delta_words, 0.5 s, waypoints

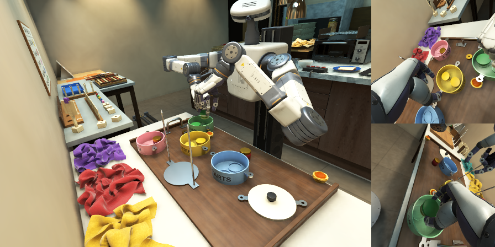R 56 383 914, 1 100 -1, 29 -1 -96, 29, tips 15 16 124, 15 76 125, 6 44 65, -10 42 58, -21 41 53. L 51 291 720, 0 100 0, 100 0 -3, 26, tips 15 -19 124, 15 -76 126, 6 -43 74, -10 -40 66, -21 -39 60. Base. Camera 488, -4 43 90, 99 10 0

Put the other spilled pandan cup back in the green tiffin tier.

R right 2 down 3 away 1 ccw 1 tipleft 1 close 15t500507499i500492499m500500500r500500500l501499501 L right 0 tipaway 0 open 1t500500500i500500500m500500500r500500499l501500499 B500500500
